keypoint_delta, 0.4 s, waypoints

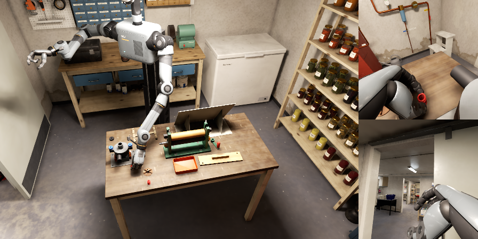R -902 732 1327, -27 57 -78, -80 -58 -15, 23, tips 17 19 124, 26 73 125, 6 44 75, -13 40 66. L -292 1260 952, -40 92 -1, -17 -6 98, 6, tips 16 -30 124, 25 -62 125, 6 -44 75, -13 -40 67. Base. Camera 1288, 1 66 75, 100 -1 0

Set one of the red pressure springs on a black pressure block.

R500500500496497499504503501t500500500i500500500m500500500r500500499 L500500500501500494499500506t501494498i499506497m500500497r500500497 B500500500
